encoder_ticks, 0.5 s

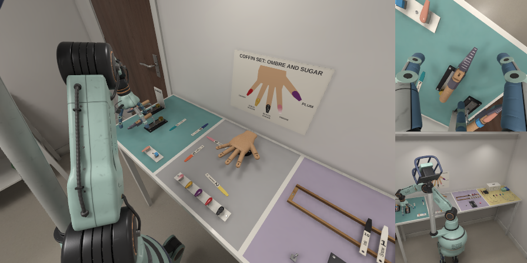R joints -60 34 78 -16 68 -25, 291 468 932, 4 -12 -99, -3 99 -12, 142, tips 0 -82 147, 71 41 147, -71 41 146. Torso joints 202. Base. Camera 22 -243 1449, 51 55 -66, 69 -72 -6
1367,2438,2940,1871,2819,1759,142,0,-82,147,71,41,147,-71,41,146,202,0,0,2048

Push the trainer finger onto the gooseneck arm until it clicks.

1406,2440,2917,1905,2800,1708,117,0,-66,146,56,32,146,-56,31,146,202,0,0,2048
